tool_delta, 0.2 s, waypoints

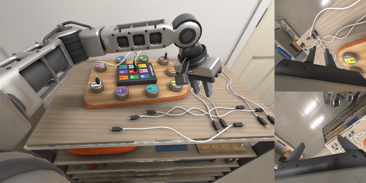R 475 136 22, 0 100 0, -90 0 44, 110. L 212 280 297, 49 87 -5, -57 36 73, 29. Base. Head 26 43. Camera 429, 0 69 73, 100 0 0

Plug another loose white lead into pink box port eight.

R501500502500500500500 L479446583490501542499 B500500500 E498500
